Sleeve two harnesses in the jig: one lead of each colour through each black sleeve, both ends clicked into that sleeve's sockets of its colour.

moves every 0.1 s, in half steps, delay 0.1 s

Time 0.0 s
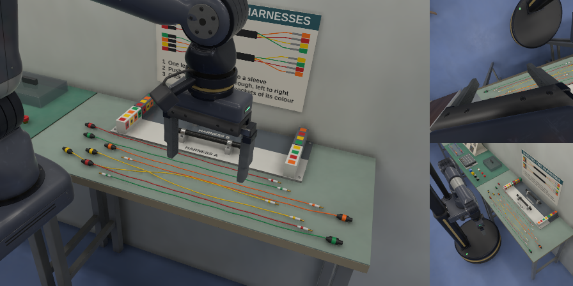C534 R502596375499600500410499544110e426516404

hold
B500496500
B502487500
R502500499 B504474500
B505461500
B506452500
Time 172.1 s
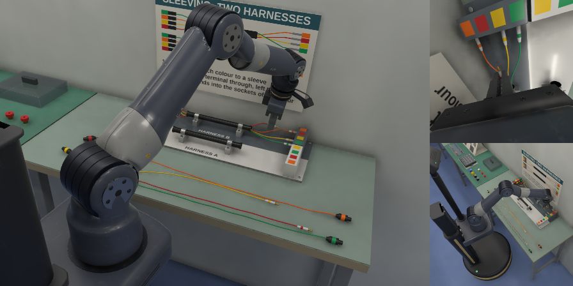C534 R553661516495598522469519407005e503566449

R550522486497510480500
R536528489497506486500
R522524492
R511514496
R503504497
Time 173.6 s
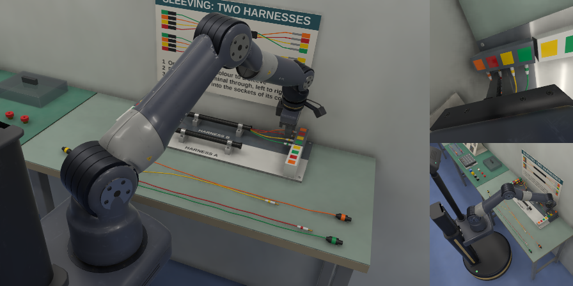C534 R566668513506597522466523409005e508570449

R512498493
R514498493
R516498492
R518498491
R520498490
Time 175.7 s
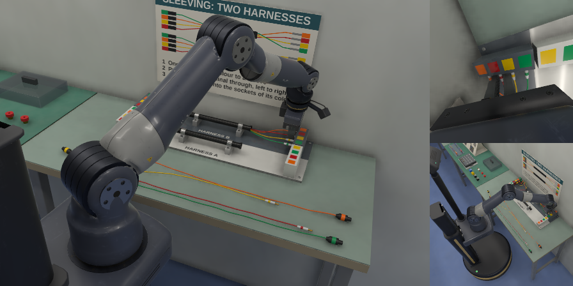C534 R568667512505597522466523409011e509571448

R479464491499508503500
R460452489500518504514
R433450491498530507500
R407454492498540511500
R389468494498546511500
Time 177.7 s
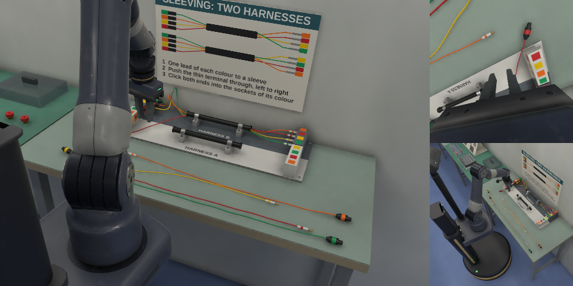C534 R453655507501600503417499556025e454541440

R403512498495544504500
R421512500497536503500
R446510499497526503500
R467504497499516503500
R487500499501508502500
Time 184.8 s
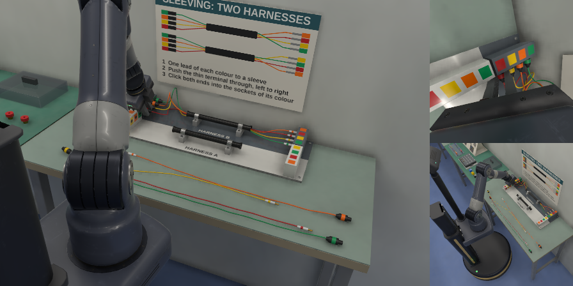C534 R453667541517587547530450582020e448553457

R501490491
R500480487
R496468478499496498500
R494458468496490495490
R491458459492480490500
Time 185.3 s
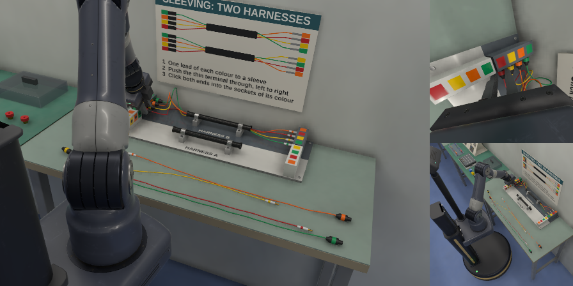C534 R452663538517587546528451582019e448550453

R488462451489468487500
R486470445484454480500
R484480446481444477500
R484488444478438476500
R486494445478438476500
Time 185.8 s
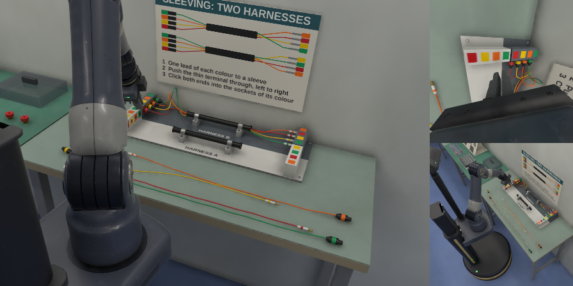C534 R449654525515590541491460591007e447542441

R484498446481436477500
R484502444480434480500
R484506444480434482500
R486510445480434482500
R485510444482432481500
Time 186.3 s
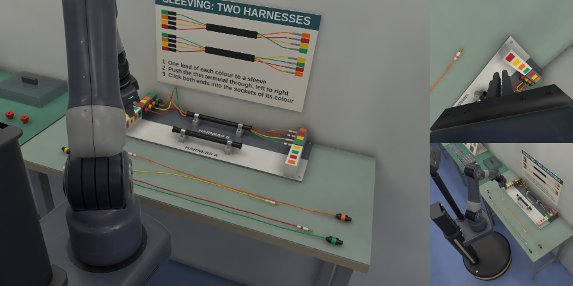C534 R444654510511594532433483572007e447538433

R484510446484434485500
R484510446482432487500
R484510444482432487500
R484510444483432489500
R484510446484430491500
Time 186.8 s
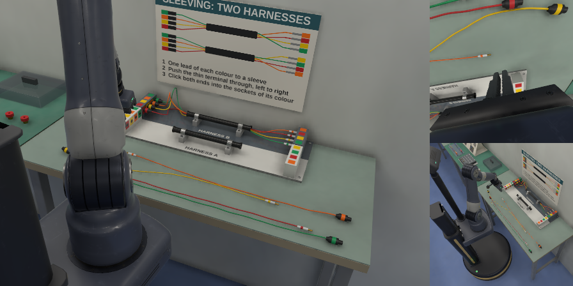C534 R440657495507597522402503518007e446536428

R484510446484430491500
R484510444485432493500
R484510444485430495500
R484510446488430496500
R484512446487430499500
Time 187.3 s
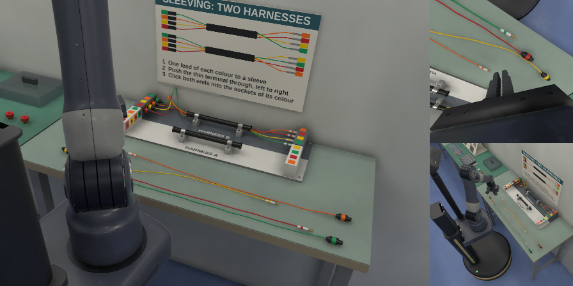C534 R435660481504599511412508453007e446535424

R484512446487430500500
R487510454489438500500
R489508459492448501500
R491506471494464502500
R495504481496476501500
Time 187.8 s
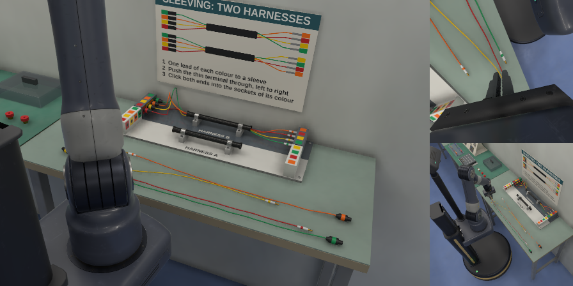C534 R431663468500600502454501411007e445534421

hold
hold
R502500499500500500500
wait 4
R503500501
hold
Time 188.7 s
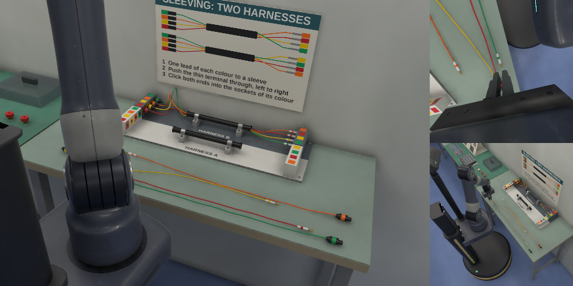C534 R430664465500600500464500407007e445534421

hold
hold
R516502492
R535506485
R563510474
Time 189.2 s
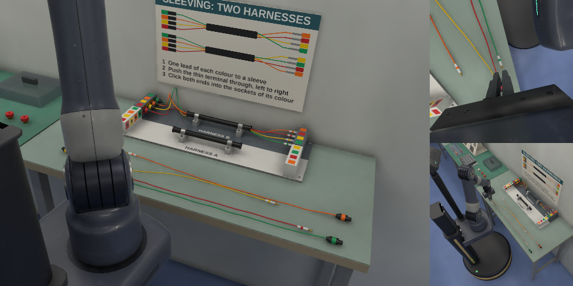C534 R432664464499600500464500407007e445534421

R584516469
R591524464500502500500
R582528467499502498500
R559532476
R535534485
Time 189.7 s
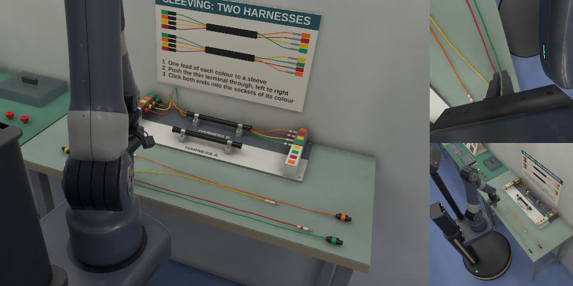C534 R453670456499600500463499407007e453534422

R516528492
R506516498
hold
hold
hold
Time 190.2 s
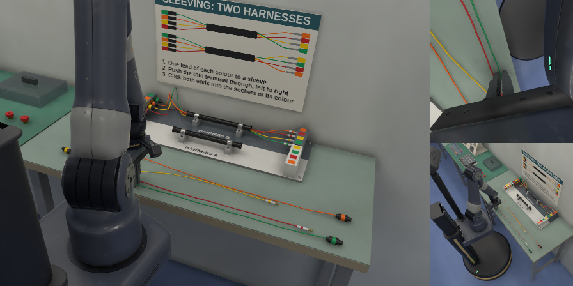C534 R456675455500600499463499407007e455536428

R502504499500500500493
hold
hold
hold
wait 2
R500490500
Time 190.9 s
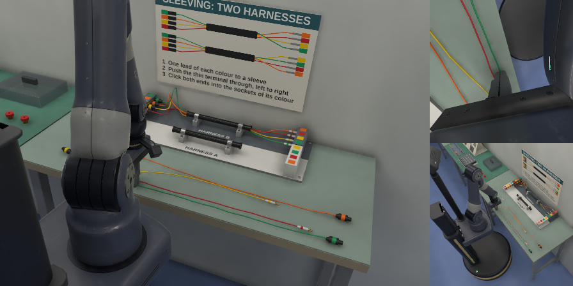C534 R456675455500600499463499407001e455536428

R502470499
R503442503500506500500
R503422507500514500500
R505406513500526500500
R508400521501536502500
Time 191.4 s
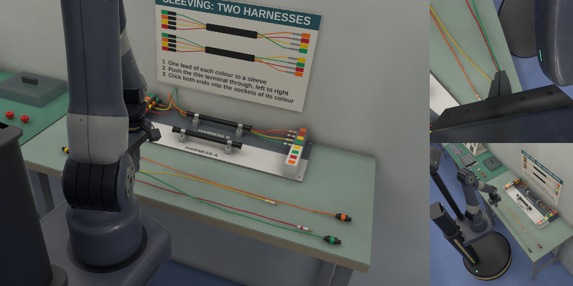C534 R456661456500600499457499410001e454532413

R509410531501550502500
R511430536498562501500
R511452541498568501500
R510468545500572500500
R509482548500574500500
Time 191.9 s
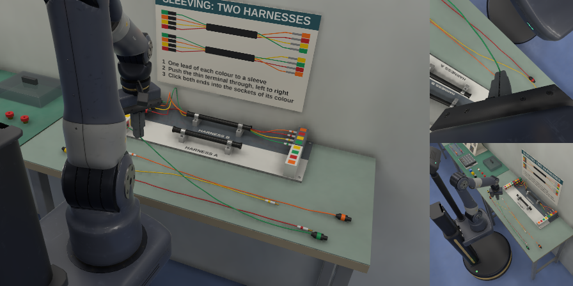C534 R459641466499600500416499445001e453530399

R509488546500574500500
R507492547500574500500
R501496549500576500500
R495502551500576500500
R494504551501574502500
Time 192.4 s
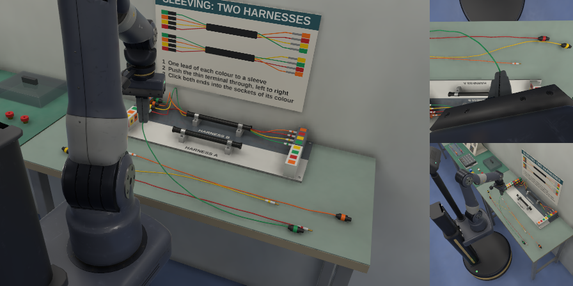C534 R460639479500600499401500513000e454531409

R490508555501576502500
R488510554500574500500
R484518555501574497500
R479526557502574495500
R472536557504572492500
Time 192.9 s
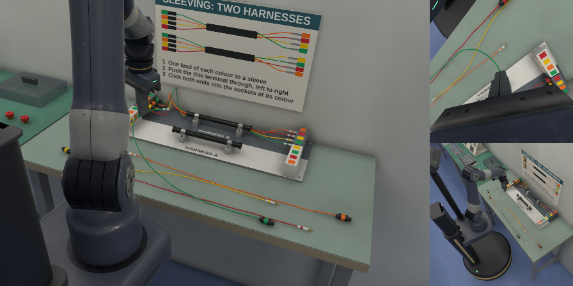C534 R456643494501600499433501574000e454534424

R470544556504570492500
R469554550504562492500
R471556543505552492500
R478550532506538493500
R485540523504526499500
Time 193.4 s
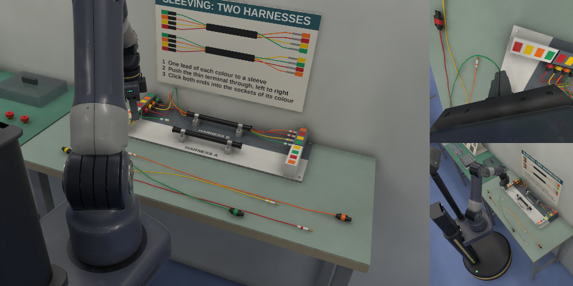C534 R448656508510600499484503599000e449543442

R493528511502516499500
R498516505502508499500
R498508501
hold
R501498497
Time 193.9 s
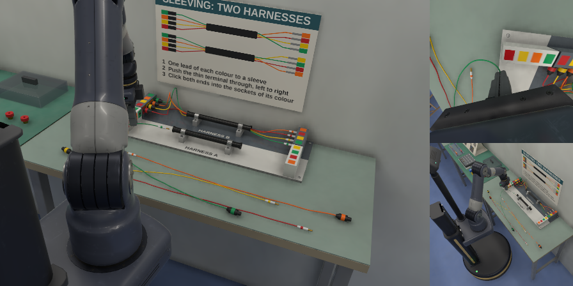C534 R447662511511599499495501600000e447547449

hold
hold
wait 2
R501498497
hold
hold
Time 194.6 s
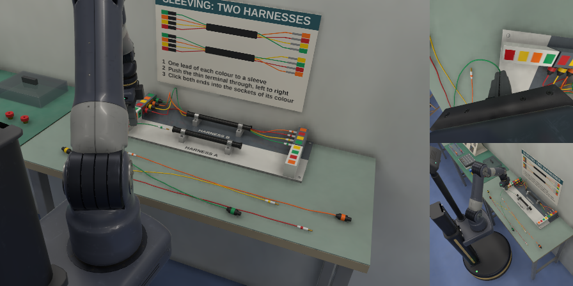C534 R447662511511599499495501600000e447547449

R507500497501502497500
R515502499502500495500
R523504500500498496500
R530506500498498501500
R539506502499494509500
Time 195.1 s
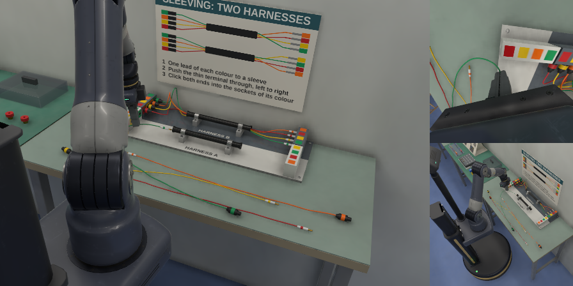C534 R449663511513599500494501600000e448547449

R546508502499492515500
R551508505499494520500
R554506508499498522500
R558504506499510515500
R557502504501522508500
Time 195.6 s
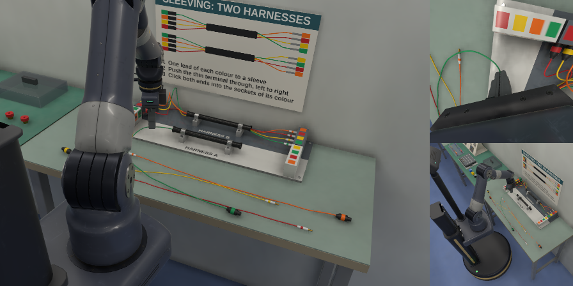C534 R462665512499600499490501599000e457548451

R548502502501524504500
R535502498500520500518
R518500497500512500500
hold
hold
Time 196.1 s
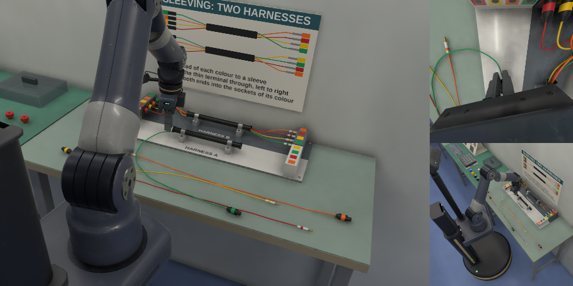C534 R472666513494600500507501600013e464550452

R501496497
R500482496
R500468489500498500500
R500460472499486498500
R503458463500470496500
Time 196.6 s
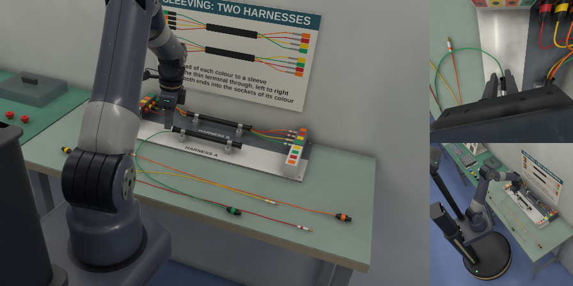C534 R472662512494600500507501600019e463548450

R507466467502450495500
R511478479502436495500
R510486488500442494500
R507490491499456496500
R502496495499476498500
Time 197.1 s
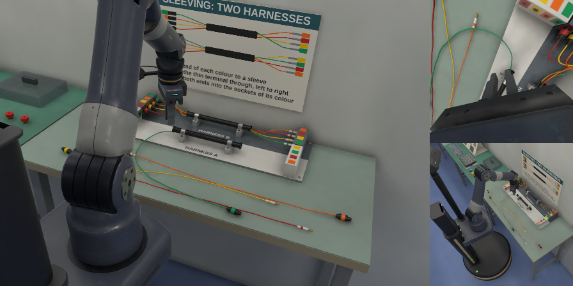C534 R474655506499600500463500593019e462542441

R501498497
hold
R502498499
R500500500500500500500
R492504495500490500500
R479508491500478500500
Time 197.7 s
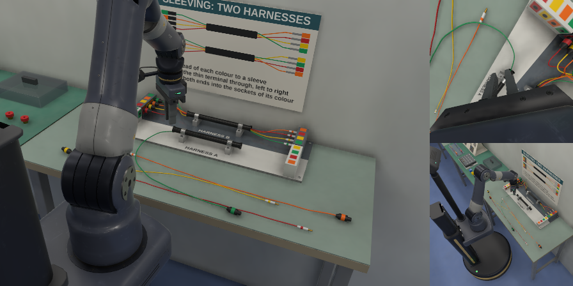C534 R475654505500600499453501588019e462542441

R462512484500462500500
R446520480500444500500
R436524477500434500500
R435526475500434500500
R442534477501440502500
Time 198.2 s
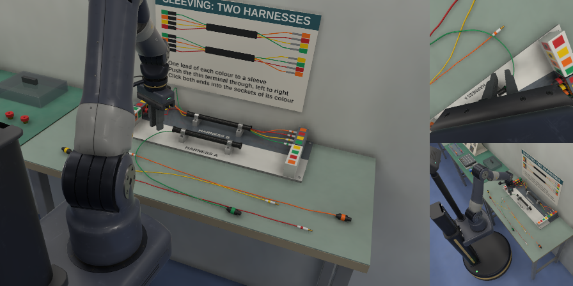C534 R463659501500600499421501562019e457542441

R453542481501450502500
R472550487500470500500
R487550494500486500500
R497538497
R499522498
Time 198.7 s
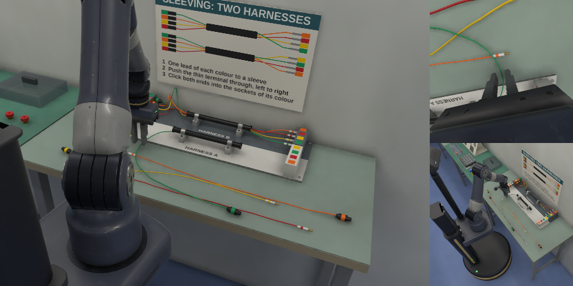C534 R453671497500600499404501528019e453545446

hold
R501500497500500500482
hold
hold
hold
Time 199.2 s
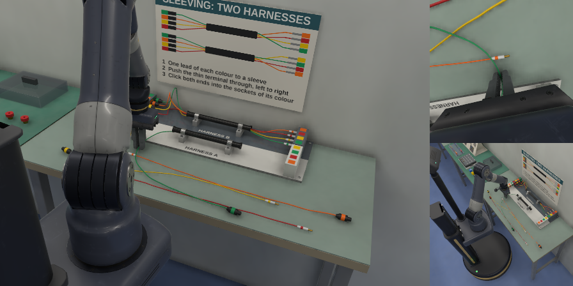C534 R452674497500600499404501527004e453546448

hold
hold
hold
hold
R496494501500510500500
R494486507500524500500
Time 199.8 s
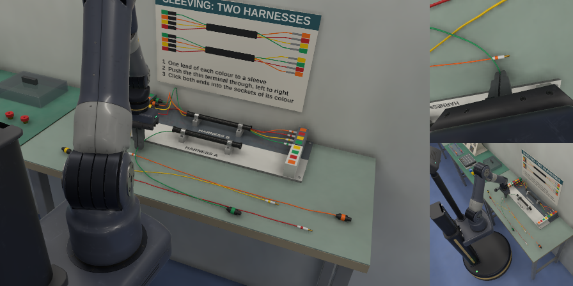C534 R452674497500600499404500527001e453546448

R488478513499544503500
R482474520497560503500
R479474525497568503500
R482476526499574503500
R487482528499574503500
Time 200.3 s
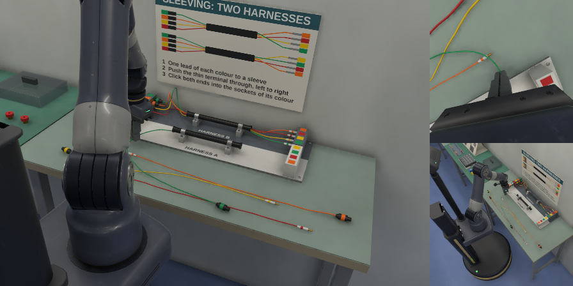C534 R448668502498600498425500566001e451546447

R490486529497570503500
R504492528499560503500
R522498524501544502500
R544500520501528502500
R559502514501516502500
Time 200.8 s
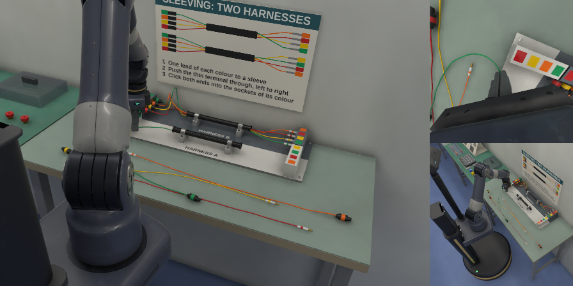C534 R448666510496600498474501597001e452548450

R566502512500516500500
R567500509500520500500
R566500505500524500500
R561502503500528500500
R545502500499524498500
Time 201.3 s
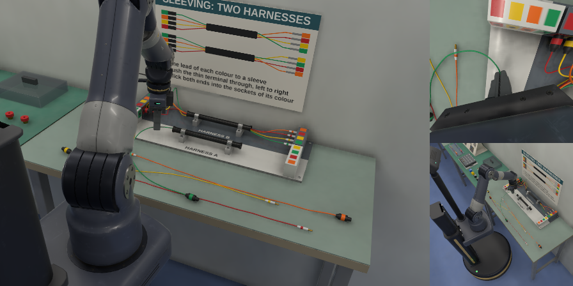C534 R465666513494600499493501600001e460550452

R529500498501518497517
R515498499
hold
R501498497500500500500
hold
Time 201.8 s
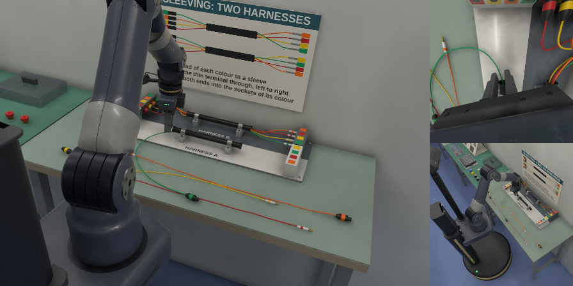C534 R472667513495600500507501600018e464550453

R501490497
R500480494
R500466483500494500500
R501458474500486500500
R504458471501472497500
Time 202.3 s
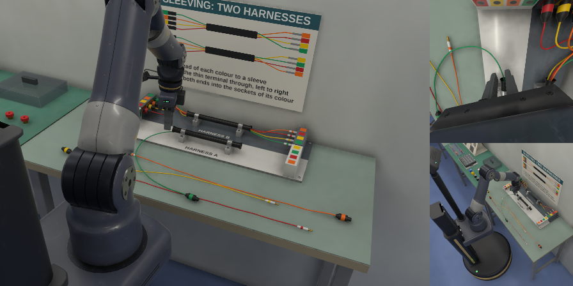C534 R472663512495600499505501600018e463548450

R507468472502456495500
R509478478500444496500
R510486486500444496500
R509490490500456496500
R506494493499474496500
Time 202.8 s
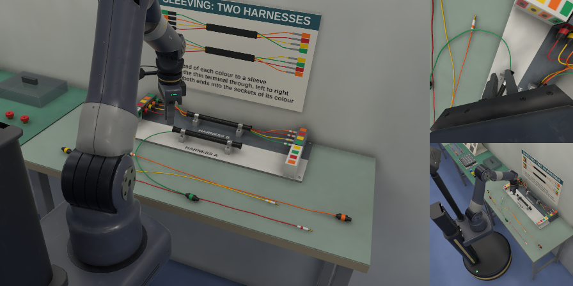C534 R474655506498600500465500594018e462543442

R503498497499488498500
R500498500500496500500
hold
hold
R480510499500490500500
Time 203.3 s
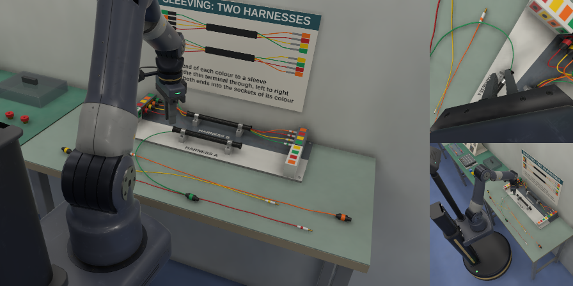C534 R475654506500600499453501588018e462542441

R458520501500476500500
R432538502500462500500
R418552503502454499500
R430564501502462499500
R458562501501478502500
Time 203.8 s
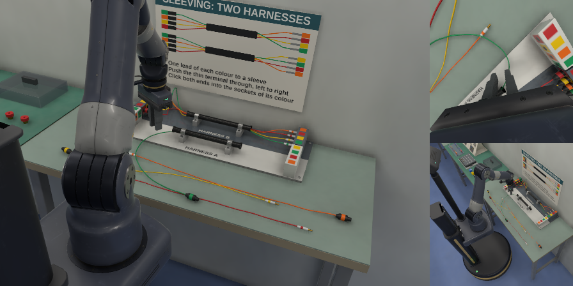C534 R461662506501600499432501573018e457545446

R485546499501490502500
R497528499
hold
R501504497500502500482
hold
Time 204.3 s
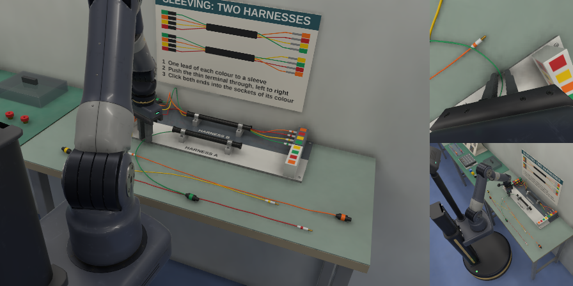C534 R456673506500600500424500565018e454549452

hold
hold
R502504499500500500500
hold
hold
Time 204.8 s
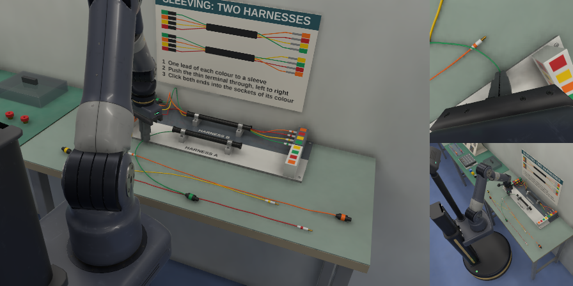C534 R456673506500600500425500566001e454549452

R501494502500510500500
R498484505499524503500
R495472510497544503500
R497466514497558503500
R500472517500564504500
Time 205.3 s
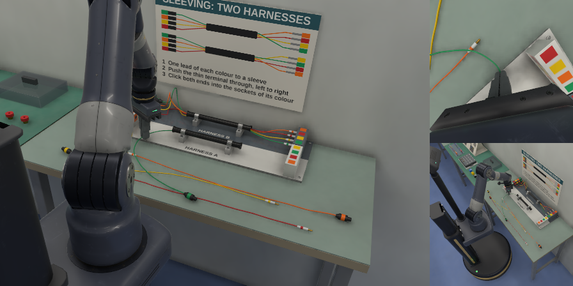C534 R455670508499600498438501578001e454549451

R509482518500562504500
R527490516500552504500
R544496514499538503500
R555500510498530501500
R557502504500526500500
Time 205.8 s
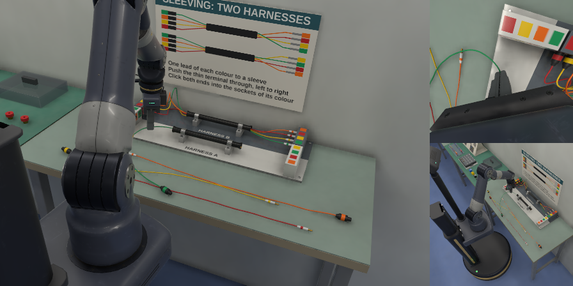C534 R460666512495600498484501599001e458549452

R546502502502522499500
R530500500502516499500
R515498499
hold
hold
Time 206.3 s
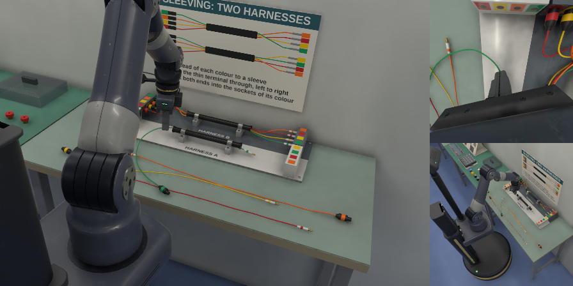C534 R470666513495600500502501600001e463550452

hold
hold
hold
R501500497500500500518
hold
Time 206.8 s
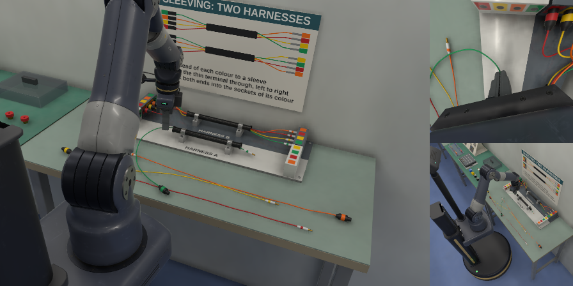C534 R470666513495600500501500600001e463550452

hold
hold
R499496498
R499488496
R500478494
